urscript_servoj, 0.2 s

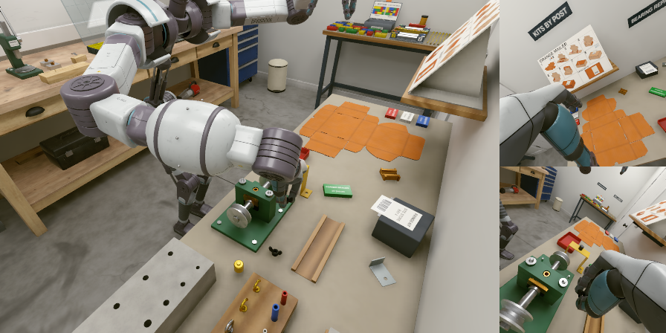R joints 103 63 -81 69 122 -81 -80, 745 -493 131, 0 0 -100, 13 99 0, 6, tips 20 43 153, 34 68 155, 9 72 154. L joints 111 42 -48 114 68 -112 57, 659 164 462, 0 0 -100, -100 0 0, 119, tips 22 14 152, 30 -130 154, 6 -130 154. Torso joints 477. Base. Camera 876 -1007 656, -32 71 -63, 91 42 0
servoj([1.8051, 1.0965, -1.4131, 1.2047, 2.1332, -1.4123, -1.4020]) # right
rq_move(242) # right
set_thumb([0.020, 0.043, 0.153]) # right
set_index([0.034, 0.068, 0.155]) # right
set_middle([0.009, 0.072, 0.154]) # right
servoj([1.9287, 0.7416, -0.8341, 1.9980, 1.1879, -1.9511, 0.9960]) # left
rq_move(0) # left
set_thumb([0.022, 0.014, 0.152]) # left
set_index([0.030, -0.130, 0.154]) # left
set_middle([0.006, -0.130, 0.154]) # left
set_torso([0.477])
set_base([0.000, 0.000, 0.0000])

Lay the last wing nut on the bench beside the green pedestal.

servoj([1.7657, 1.0702, -1.4296, 1.1574, 2.1376, -1.3623, -1.4475]) # right
rq_move(255) # right
set_thumb([0.021, 0.057, 0.149]) # right
set_index([0.032, 0.060, 0.152]) # right
set_middle([0.009, 0.065, 0.151]) # right
servoj([1.9304, 0.7412, -0.8334, 1.9957, 1.1884, -1.9511, 0.9947]) # left
set_base([0.000, 0.000, 0.0001])
